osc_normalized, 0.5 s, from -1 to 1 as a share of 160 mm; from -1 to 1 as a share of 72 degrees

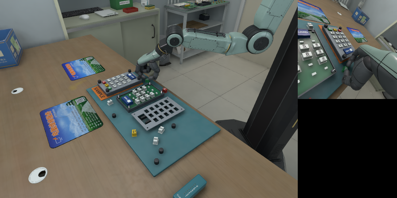R 605 -88 22, 0 0 -100, 87 -49 0, 5, tips 22 37 129, 25 70 131, 8 52 80, -13 49 71. Base. Camera 656 705 522, -6 -78 -62, -100 9 -2

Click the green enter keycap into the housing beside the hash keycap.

[-0.007, 0.086, 0.208, 0.007, 0.002, -0.089, 1.00, 0.000, 0.000, 0.000, 0.000, 0.000, 0.000, 0.000, 0.006, -0.003, 0.000, 0.005, -0.012, 0.000, 0.000, 0.000]
